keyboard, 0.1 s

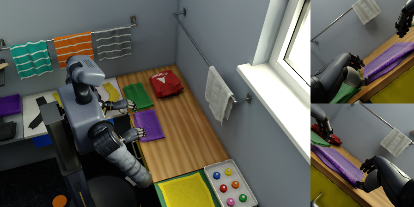R -107 1542 1190, 55 76 35, 63 -65 41, 37, tips 15 21 124, 21 73 125, 4 73 125, -13 73 121, -28 75 109. L -163 1542 1384, 65 75 7, -75 66 -7, 37, tips 15 -21 125, 21 -73 125, 4 -73 126, -12 -73 121, -28 -75 109. Base. Camera 2397, 0 73 69, 100 1 0

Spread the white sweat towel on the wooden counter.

R> d2 r8 s2 x1 L> d2 r8 s1 x1
